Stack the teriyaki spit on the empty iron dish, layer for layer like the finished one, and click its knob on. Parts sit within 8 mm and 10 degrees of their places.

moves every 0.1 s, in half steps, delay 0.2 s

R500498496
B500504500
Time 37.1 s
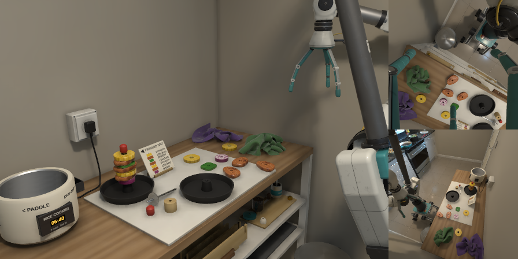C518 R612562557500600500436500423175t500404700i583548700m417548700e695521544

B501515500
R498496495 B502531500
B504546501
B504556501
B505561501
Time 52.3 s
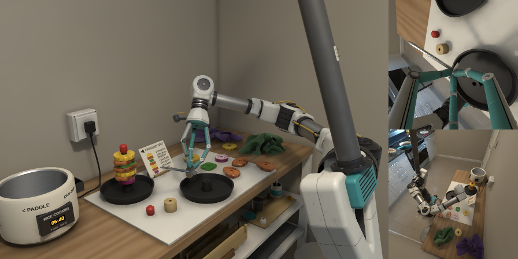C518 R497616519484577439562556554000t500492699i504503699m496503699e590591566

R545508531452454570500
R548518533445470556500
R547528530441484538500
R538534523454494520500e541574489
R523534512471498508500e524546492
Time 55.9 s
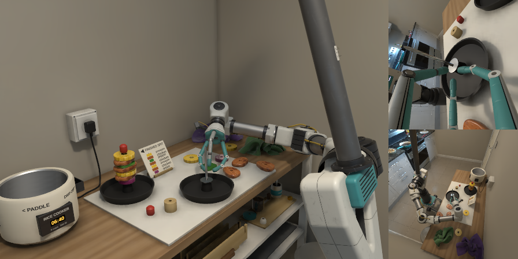C518 R512625534482546413509589545023t500482699i515509699m485509699e607614567

R531490616578500483500t500484500i515508500m485508500e496394504
R535508618580500482500t500483500i515509500m485509500e506400501
R535518618580500482500i511507500m489506500e512416499
R535522618580500482500
R536524616580500484500
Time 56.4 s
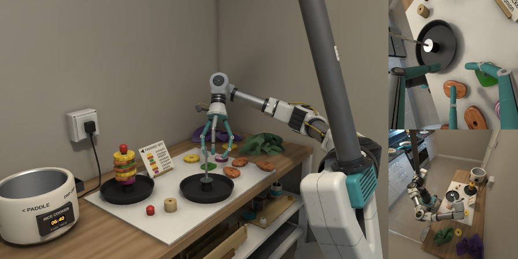C518 R518623560489585449517552584065t500460700i533519699m467519699e605594569

R531528607570500486500
R529530595557500488500
R522530573539500493500
R515526550522500496500
R509516527
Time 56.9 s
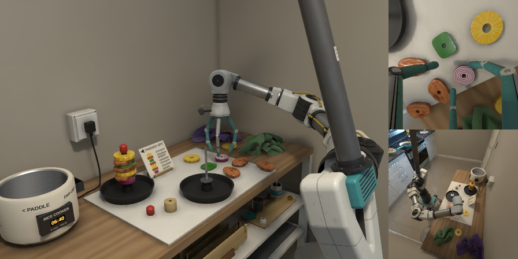C518 R525629584499600493520507598073t500457700i537522699m463521699e608583568

hold
hold
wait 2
R499502497
R499510497
R500522496
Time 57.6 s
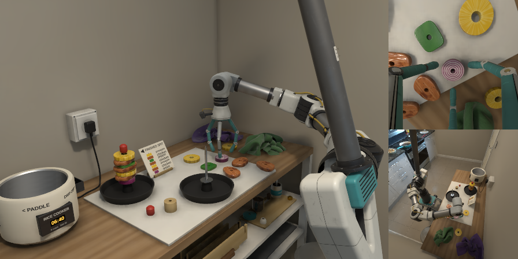C518 R526633590500600500520500598073t500457700i537522699m463521699e610584568

R502530496t500503500i498498500m503499500
R502530496t500505500i496497500m504498500
R502524496t500505500m504498500
R499514497t500501500i498499500m502499500
Rt500506499i493496499m507496499
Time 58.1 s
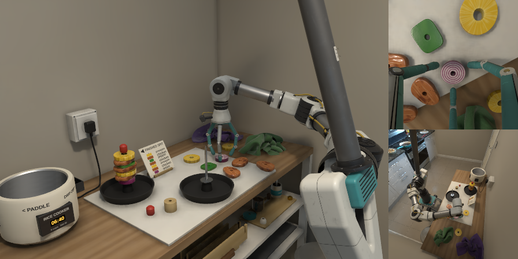C518 R526637590500600500520500598068t500460700i535520699m465520699e611586569

Rt500501500i498499500m502499500
Rt500504499i496498499m504498499
R502498496t500508499i492495499m509495499
R502496496t500509498i490494498m510494498
R502486496t500508499i490495498m510494498
